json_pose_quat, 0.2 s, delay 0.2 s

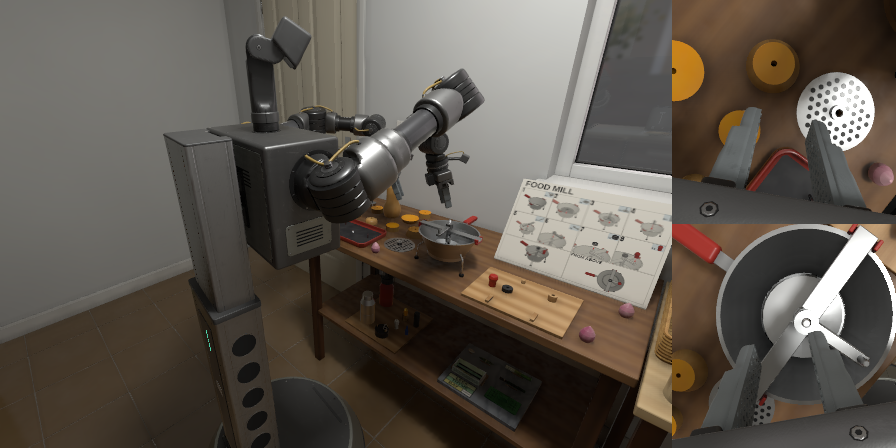R 621 -113 220, 24 -17 -96, -56 -83 1, 36. L 651 124 174, 21 -32 -93, -83 -56 1, 34. Base. Camera -305 -764 623, 53 74 -41, 81 -59 -2
{"right": {"position": [0.621, -0.113, 0.220], "rotation": [0.048, 0.945, -0.290, 0.142], "gripper": 0.036}, "left": {"position": [0.651, 0.124, 0.174], "rotation": [0.094, 0.868, -0.457, 0.169], "gripper": 0.034}, "base": [0.000, 0.000, 0.000]}

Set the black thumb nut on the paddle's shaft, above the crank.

{"right": {"position": [0.626, -0.144, 0.219], "rotation": [0.052, 0.937, -0.315, 0.140]}, "left": {"position": [0.669, 0.092, 0.173], "rotation": [0.097, 0.855, -0.482, 0.166]}, "base": [-0.011, 0.000, 0.034]}
